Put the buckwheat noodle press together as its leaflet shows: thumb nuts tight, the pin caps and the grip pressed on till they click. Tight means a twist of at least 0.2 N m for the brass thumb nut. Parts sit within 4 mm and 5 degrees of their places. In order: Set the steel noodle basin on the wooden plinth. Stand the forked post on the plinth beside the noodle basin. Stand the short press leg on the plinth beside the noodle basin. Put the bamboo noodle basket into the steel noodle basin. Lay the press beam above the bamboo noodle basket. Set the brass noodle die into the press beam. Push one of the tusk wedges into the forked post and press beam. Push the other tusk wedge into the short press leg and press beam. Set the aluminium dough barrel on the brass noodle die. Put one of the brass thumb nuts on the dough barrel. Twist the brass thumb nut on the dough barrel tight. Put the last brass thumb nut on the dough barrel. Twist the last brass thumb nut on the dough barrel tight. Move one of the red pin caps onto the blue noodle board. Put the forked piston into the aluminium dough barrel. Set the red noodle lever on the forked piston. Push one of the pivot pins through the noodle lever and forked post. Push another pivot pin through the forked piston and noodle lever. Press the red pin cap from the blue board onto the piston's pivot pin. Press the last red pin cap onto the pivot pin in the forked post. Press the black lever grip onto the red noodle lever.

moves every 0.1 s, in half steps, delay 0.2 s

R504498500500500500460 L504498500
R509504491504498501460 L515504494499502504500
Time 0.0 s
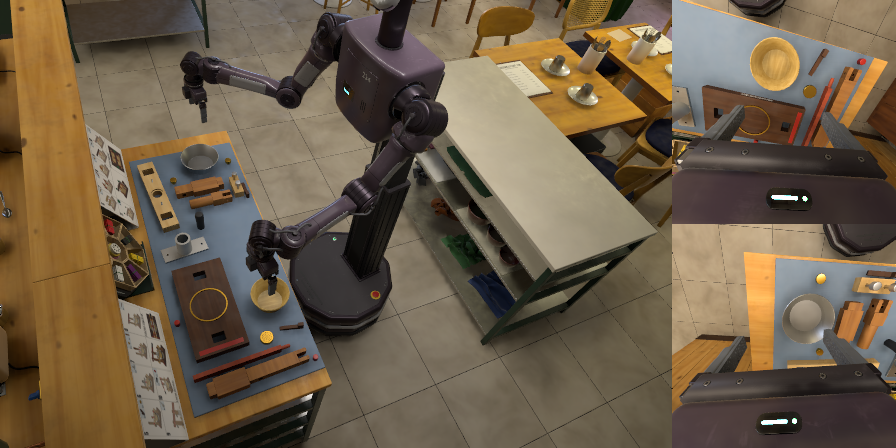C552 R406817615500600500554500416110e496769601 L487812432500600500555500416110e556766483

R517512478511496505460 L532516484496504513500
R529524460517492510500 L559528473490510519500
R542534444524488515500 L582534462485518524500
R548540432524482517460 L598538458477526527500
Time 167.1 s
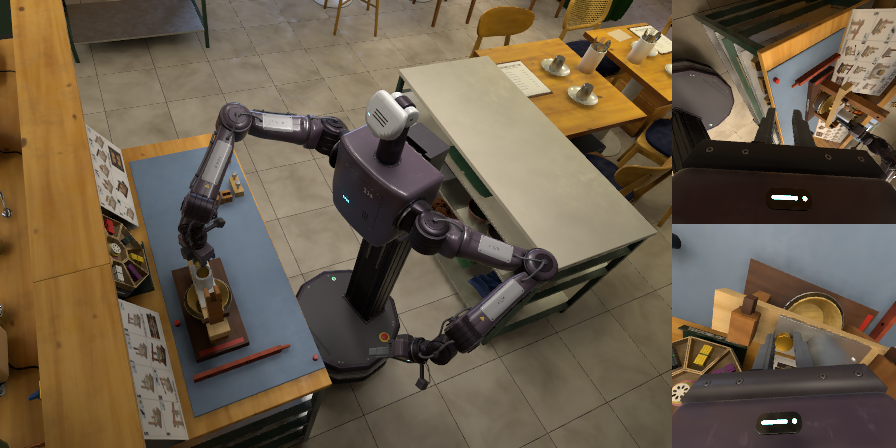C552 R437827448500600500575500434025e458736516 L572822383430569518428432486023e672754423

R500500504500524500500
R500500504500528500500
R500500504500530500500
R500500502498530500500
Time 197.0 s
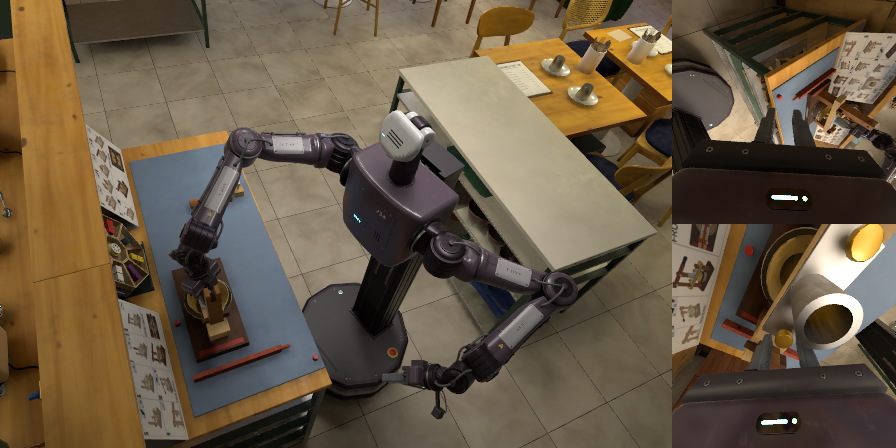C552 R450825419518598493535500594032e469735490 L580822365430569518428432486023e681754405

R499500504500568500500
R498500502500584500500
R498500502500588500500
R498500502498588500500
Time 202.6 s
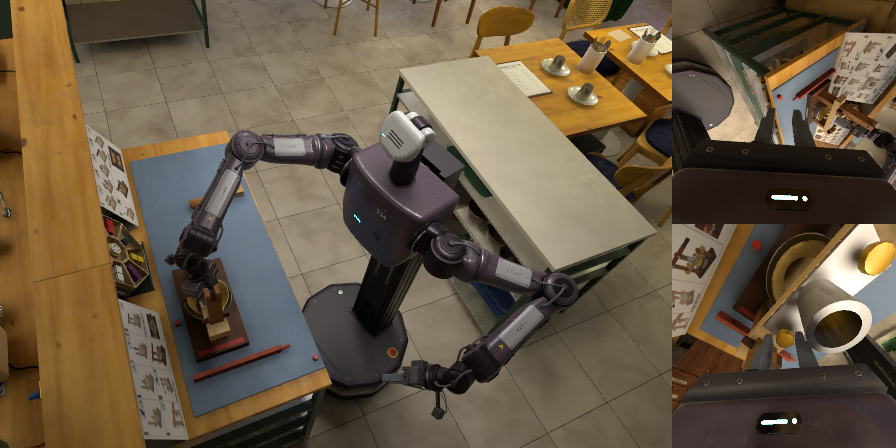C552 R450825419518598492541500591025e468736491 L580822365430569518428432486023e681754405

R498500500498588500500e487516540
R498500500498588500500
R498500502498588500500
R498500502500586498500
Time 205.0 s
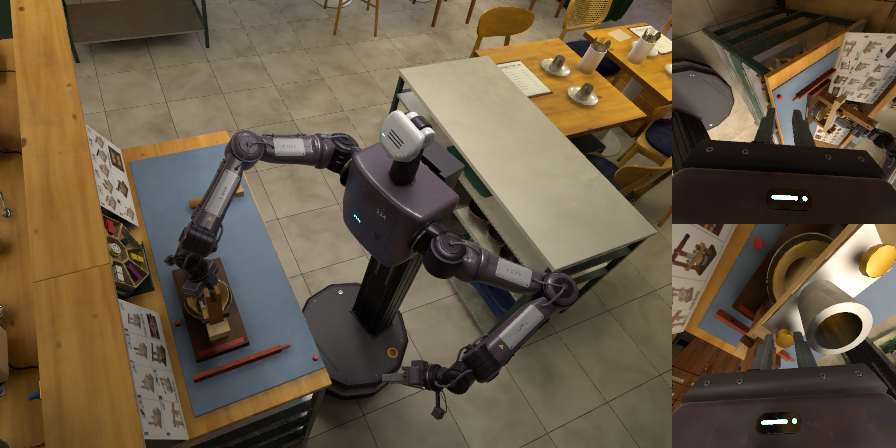C552 R450825419519598494529500596025e469736489 L580822365430569518428432486023e681754405

hold
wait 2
R500500502500538500500
R500500500500574500500
R498500500500586500500
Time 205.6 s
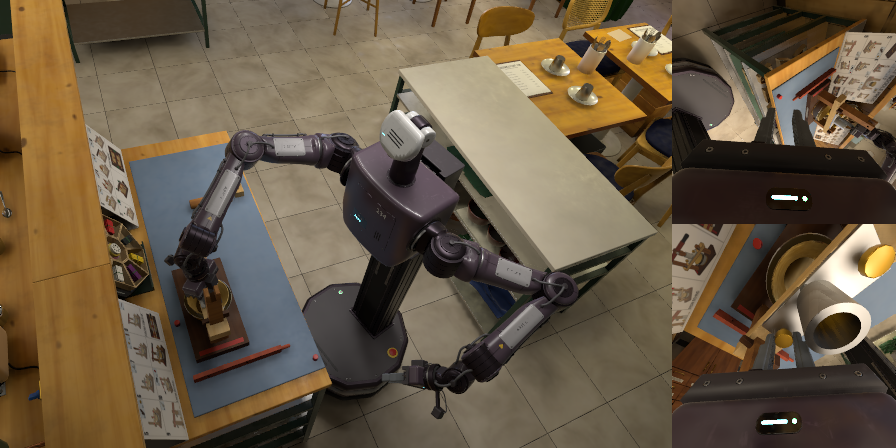C552 R450825419518598492540500591025e468737491 L580822365430569518428432486023e681754405

R498500502500588500500e487518540
R498500502500588500500
R498500502500588500500
R498500502498586498500
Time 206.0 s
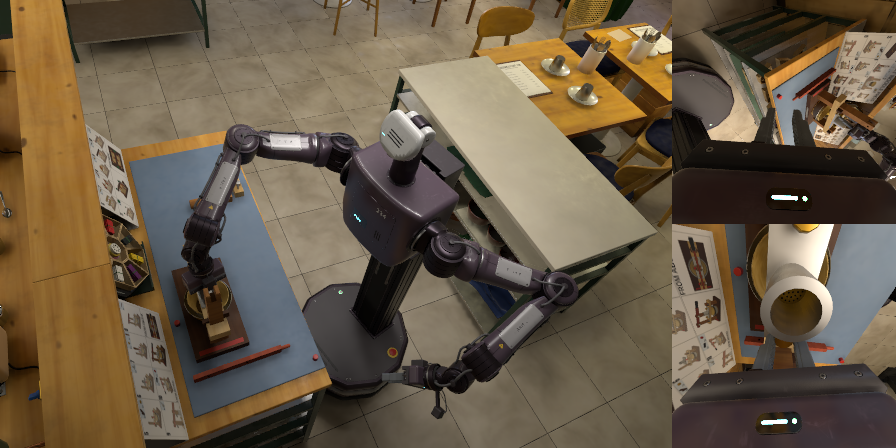C552 R450825419509598483588500547025e464741501 L580822365430569518428432486023e681753405

R498500502498586498500e497512510
R498500502500588500500
R500500502500582500510
R500500502500554498507
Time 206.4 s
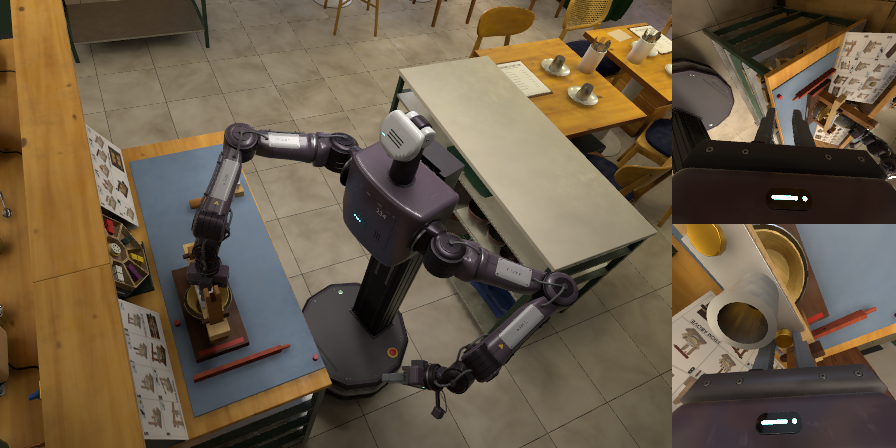C552 R449825419496598481598500481025e463744504 L580822365430569518428432486023e681754405

R500500502500516498500
R502500502500468500500
R502500504500430500500e500490504
R500498504500416500500
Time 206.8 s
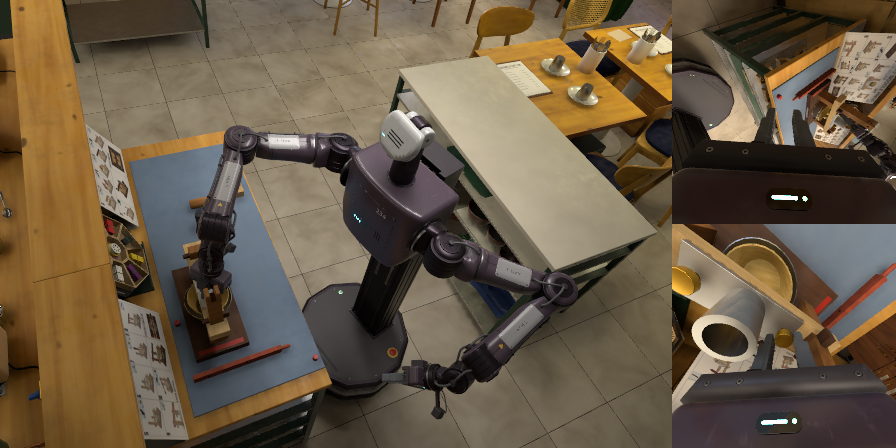C552 R449825418494598481595500469033e463745503 L580822365430569518428432486023e681754405

R500498502498414500500
R504498501500412500500
R502498504500412500500e508480469
R502498502500412500500
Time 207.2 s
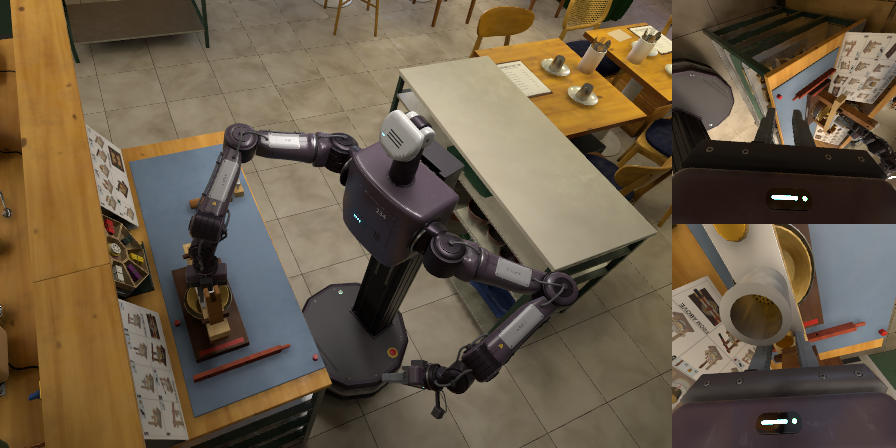C552 R450825419506598482594500534032e464743502 L580822365430569518428432486023e681754405

R502498504500412500500
R502498504500414500500
R502500504500420500484
R500498504498448500500
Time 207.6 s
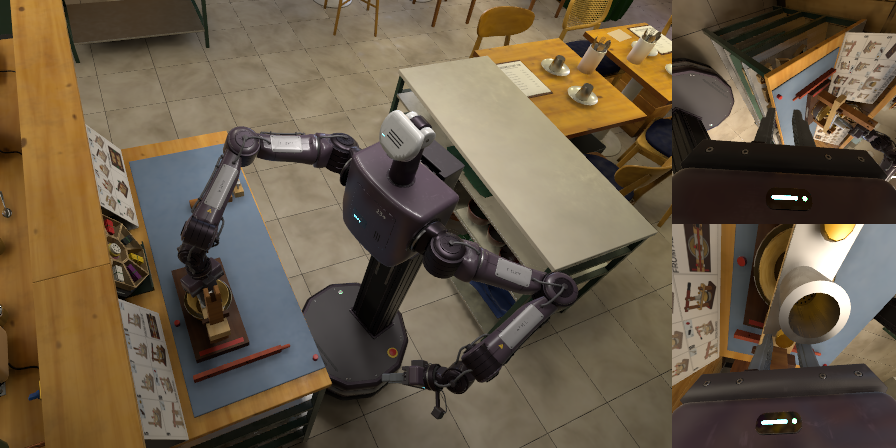C552 R450825419517598490552500585032e467738493 L580822365430569518428432486023e681754405

hold
R500500504500530500500e496502513
R500500504500570500500
R500500500500586500500
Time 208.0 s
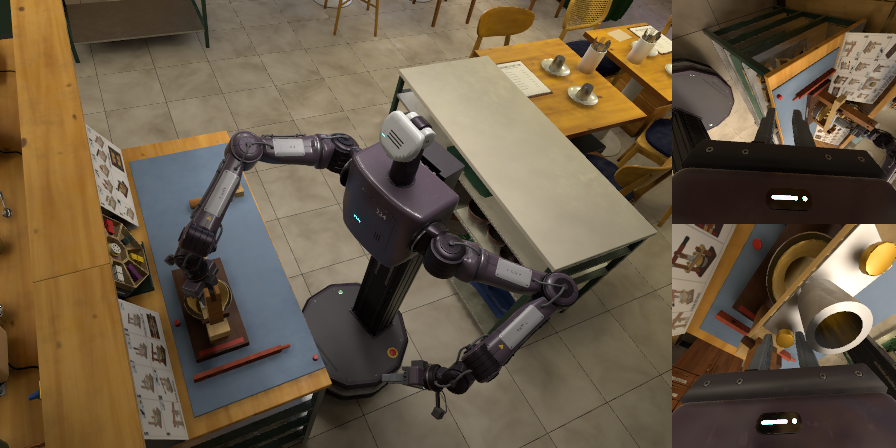C552 R450825419518598492541500591025e468737491 L580822365430569518428432486023e681754405

R498500500500588500500
R498500500500588500500
R498500500500586500500e493514525
R498500502498586500500
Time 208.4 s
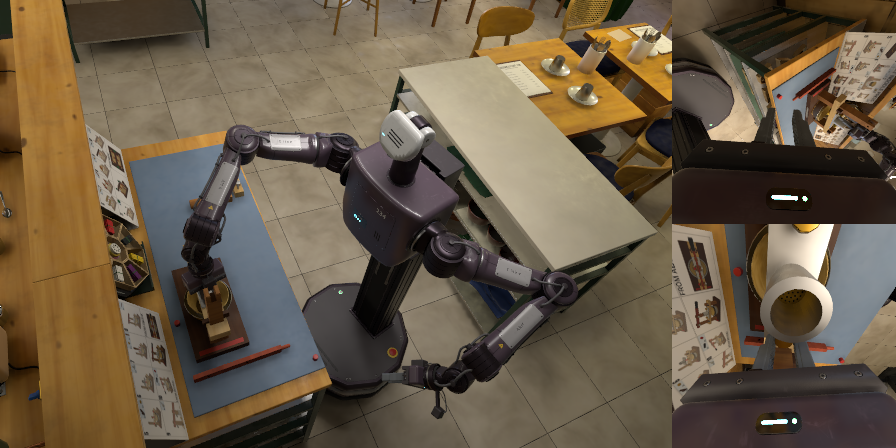C552 R450825419509598483589500546025e464742500 L580822365430569518428432486023e681754405

R498500502498588500500
R498500502498588500500
R500500502500582498510
R500500502500554498507e501502492
